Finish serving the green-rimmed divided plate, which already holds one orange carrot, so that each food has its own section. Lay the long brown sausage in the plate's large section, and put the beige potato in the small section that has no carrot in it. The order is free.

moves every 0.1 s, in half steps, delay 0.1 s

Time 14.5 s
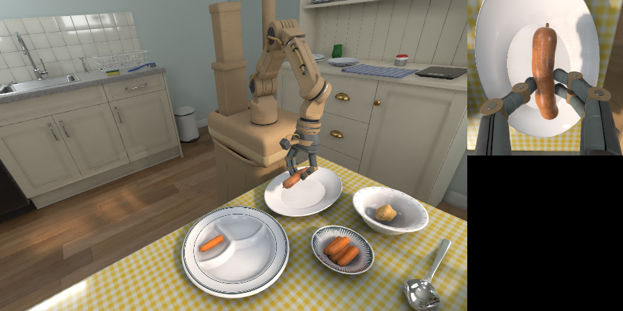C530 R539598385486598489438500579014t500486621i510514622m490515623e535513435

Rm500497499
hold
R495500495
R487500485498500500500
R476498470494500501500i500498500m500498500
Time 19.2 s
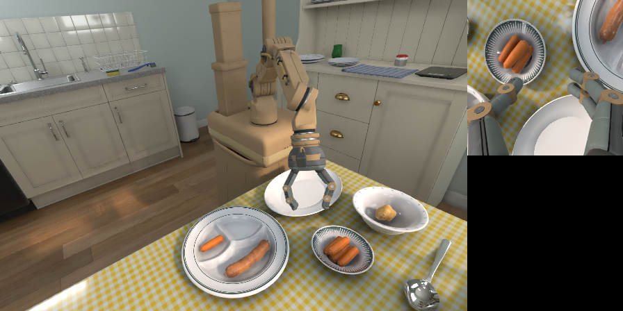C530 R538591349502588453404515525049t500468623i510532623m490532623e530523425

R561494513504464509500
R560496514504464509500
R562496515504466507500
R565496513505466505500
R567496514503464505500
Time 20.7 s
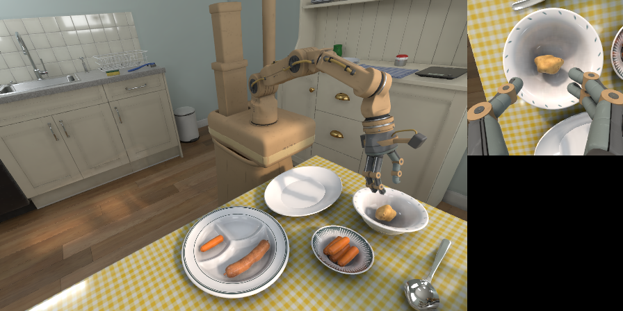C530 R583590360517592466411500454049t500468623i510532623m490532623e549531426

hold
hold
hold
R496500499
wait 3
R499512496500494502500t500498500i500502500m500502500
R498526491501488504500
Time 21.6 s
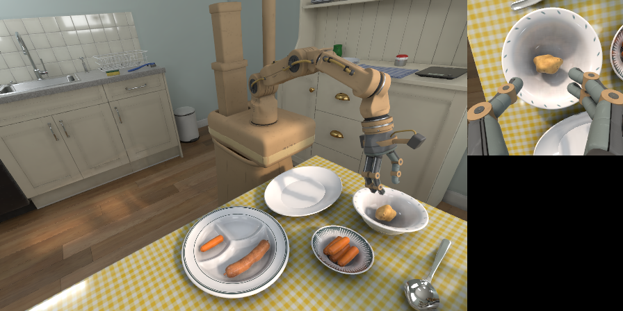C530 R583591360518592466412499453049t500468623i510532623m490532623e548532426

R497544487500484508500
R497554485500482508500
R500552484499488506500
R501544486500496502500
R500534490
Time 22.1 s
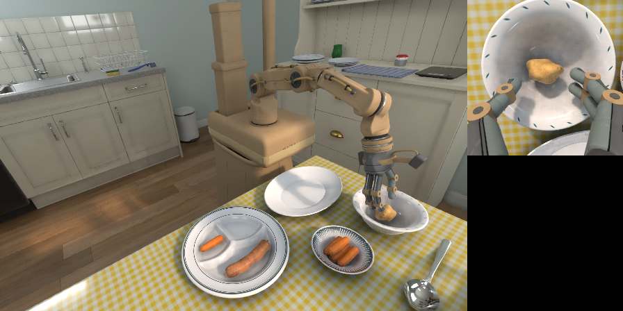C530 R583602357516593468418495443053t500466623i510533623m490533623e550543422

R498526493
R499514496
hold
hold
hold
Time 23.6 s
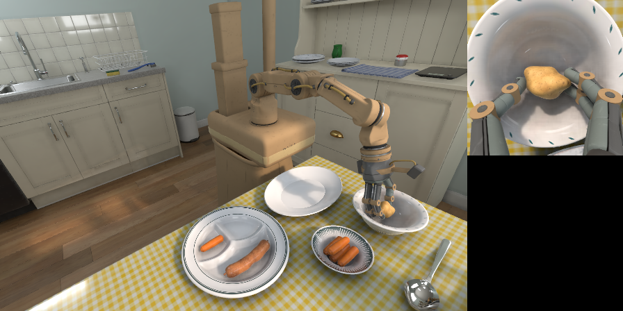C530 R582605356516593468418495443040t500473622i510527623m490527624e549546422

R489444520
R492458515
R494478507
R498492501
hold
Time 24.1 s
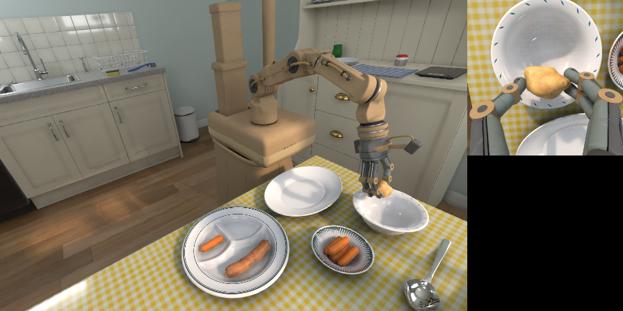C530 R580594360516593468418495443040t500473622i510527623m490527623e548532426

hold
R482502498
R462502497500502500500
R437500495500506500500
R417500493502510500500
R401502491502514500500
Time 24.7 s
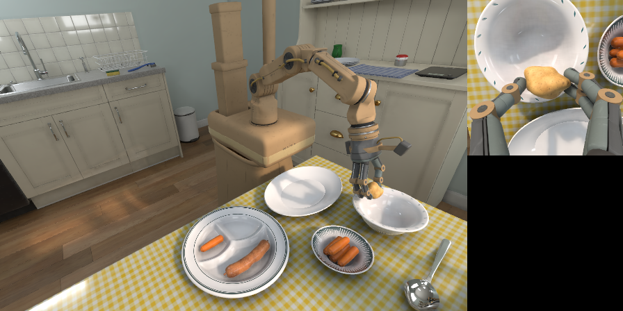C530 R570594359515593467417495445040t500473622i510527623m490527623e541527426

R395502491500516500500
R395502493500516502500
R395502493501518502500
R395502491501518502500
R395504491500518502500
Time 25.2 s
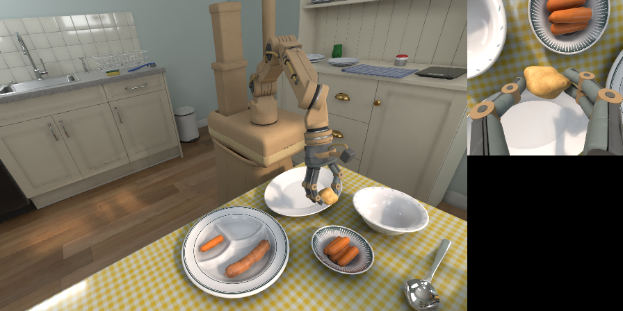C530 R542594357511594466409495458040t500473622i510527623m490527623e529522426

R395504491500516502500
R395502491500516500500
R395502491500514500500
R395506491500512502500
R400518488500508502500
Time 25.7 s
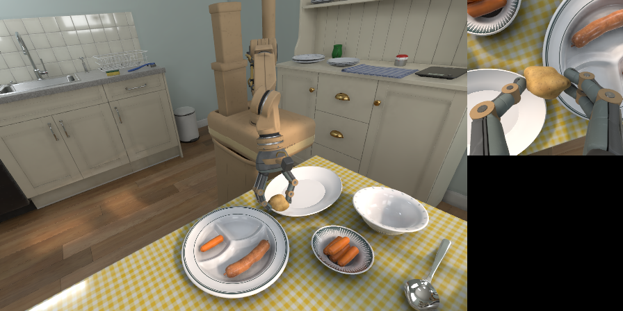C530 R517595355507593465405496470040t500473622i510527623m490527623e519524425

R410532489500504502500
R437546489
R467552490
R487544493
R499530496
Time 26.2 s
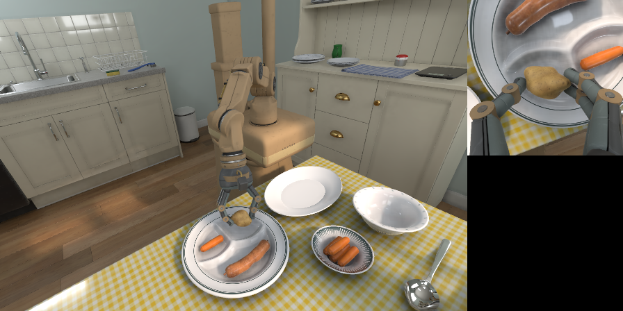C530 R497604353505593465404495474040t500473622i510527623m490527623e509534421

R500514498
hold
hold
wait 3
R502500499
R504500499
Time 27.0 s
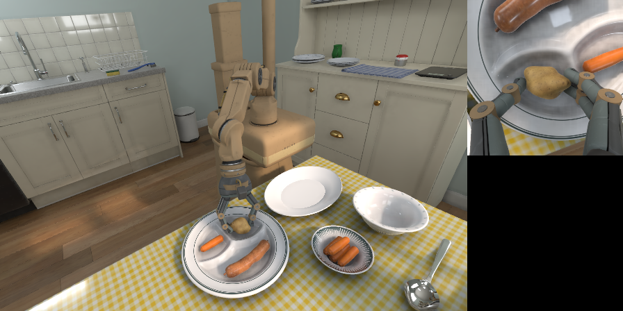C530 R496608353504593464404495474040t500473622i510527623m490527623e508537420

hold
R500500500
hold
Rt500505499i500497500m500496499
Rt500502500i500499500m500499500
R500498500t500499500i500501500m500501500
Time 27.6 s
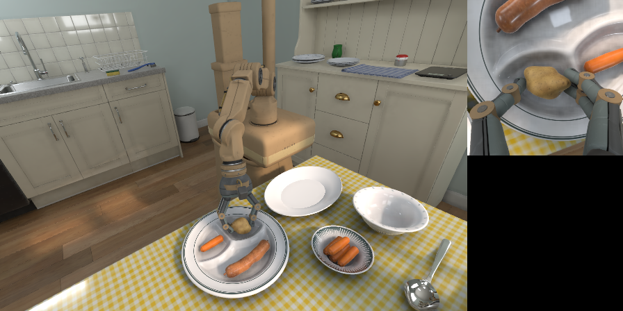C530 R497608353504593464404495474040t500473622i510527623m490527623e509537420

Rt500499500i500501500m500501500
R500496500t500498500i500502500m500502500
R501488502t500497500i500503500m500503500
R501480506t500494500i500506500m500506500
R500468510i500505500m500505500
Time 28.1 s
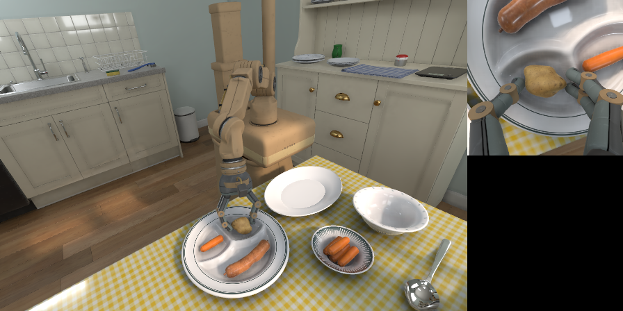C530 R497606353504593464404494474048t500469623i510531623m490531624e509534421

R499454514i500503500m500503500
R502436517
R504424517
R507424514
R508432510
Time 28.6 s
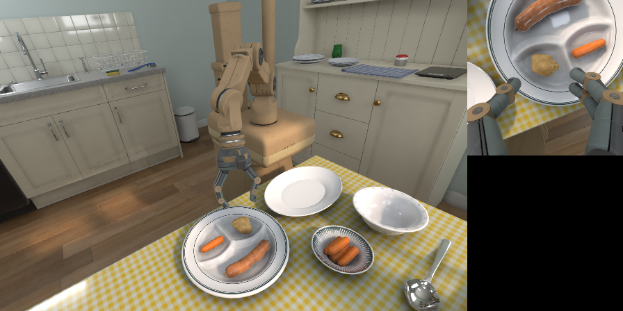C530 R497588358504593464404494474053t500466623i510533623m490534624e510523427

R507448506
R503468503
R502484500
hold
hold
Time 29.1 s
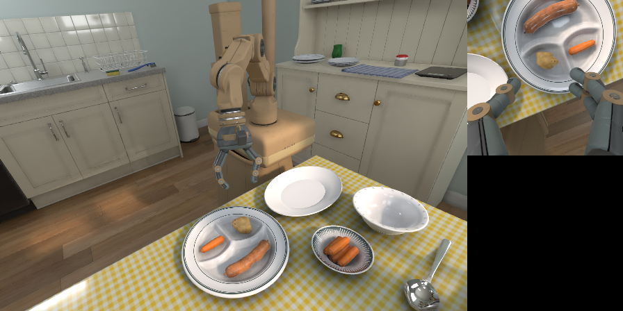C530 R498580359504593464404494474053t500466623i510533623m490534624e511520429

R500502500
hold
hold
hold
hold
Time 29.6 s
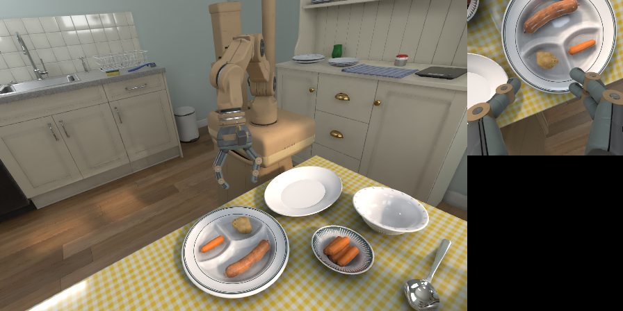C530 R498580359504593464404494474053t500466623i510533623m490534624e511520429

hold
hold
hold
hold
hold
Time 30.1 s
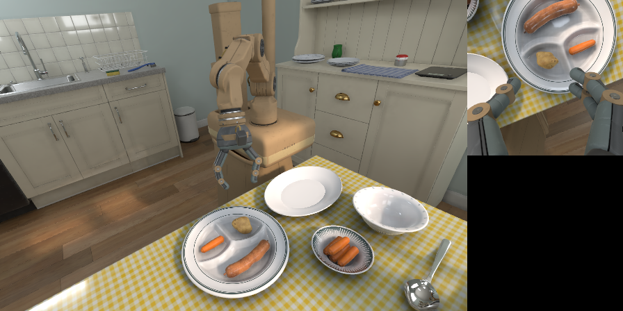C530 R498580359504593464404495474053t500466623i510533623m490534624e511520429

done
